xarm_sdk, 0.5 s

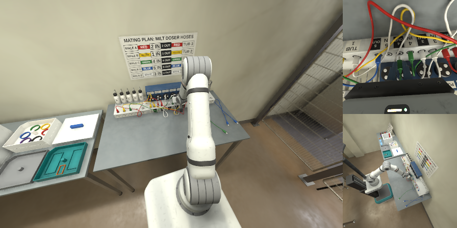R 727 -146 93, 72 -6 -69, 9 100 0, 13. Base. Head -17 47. Camera 0 126 747, 65 -20 -73, -29 -96 0
arm.set_servo_cartesian([727.3, -146.2, 93.2, -179.8, 46.5, 175.2])
arm.set_gripper_position(102)
base.move(0.0, 0.0, 0.0)
head.move(-17.1, 47.0)

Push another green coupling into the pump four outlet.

arm.set_servo_cartesian([726.2, -144.6, 87.5, -179.8, 46.5, 175.1])
arm.set_gripper_position(0)
base.move(-0.1, 0.0, 0.0)
head.move(-17.1, 46.8)
